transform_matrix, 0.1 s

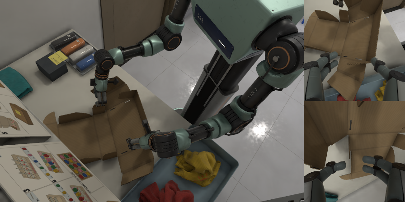R 532 -138 122, 27 21 -94, 8 97 24, 34, tips 0 -26 129, 12 25 130, -12 25 130. L 442 146 205, 6 -49 -87, -100 -2 -6, 80, tips 0 49 146, 12 -48 146, -12 -48 146. Base. Camera 651 415 1080, -33 -40 -86, -88 45 12
right matrix: -0.960 0.080 0.267 0.532 0.138 0.968 0.208 -0.138 -0.242 0.237 -0.941 0.122; gripper: 0.034; thumb: 0.000 -0.026 0.129; index: 0.012 0.025 0.130; middle: -0.012 0.025 0.130
left matrix: -0.014 -0.998 0.058 0.442 -0.869 -0.017 -0.495 0.146 0.495 -0.058 -0.867 0.205; gripper: 0.080; thumb: 0.000 0.049 0.146; index: 0.012 -0.048 0.146; middle: -0.012 -0.048 0.146
base: 0.000 0.000 0.000

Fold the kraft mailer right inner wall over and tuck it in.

right matrix: -0.959 0.088 0.268 0.531 0.147 0.968 0.205 -0.138 -0.242 0.236 -0.941 0.112; index: 0.012 0.025 0.131
left matrix: -0.014 -0.998 0.060 0.441 -0.868 -0.017 -0.496 0.145 0.496 -0.059 -0.867 0.206; thumb: 0.000 0.049 0.145
base: 0.000 0.000 -0.001
